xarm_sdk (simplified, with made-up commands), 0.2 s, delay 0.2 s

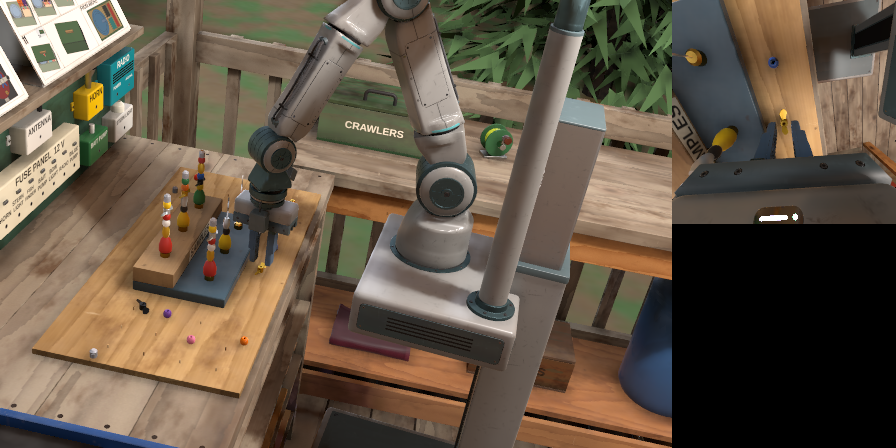R 362 174 46, -1 0 -100, -100 6 1, 20. Base. Camera -1 1448 865, 16 -86 -48, -96 -25 14
arm.set_servo_cartesian([361.7, 174.4, 45.9, 179.6, -0.1, -93.3])
arm.set_gripper_position(157)
base.move(0.0, 0.0, 0.0)

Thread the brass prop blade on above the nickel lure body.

arm.set_servo_cartesian([361.3, 174.6, 35.4, 179.6, -0.1, -92.9])
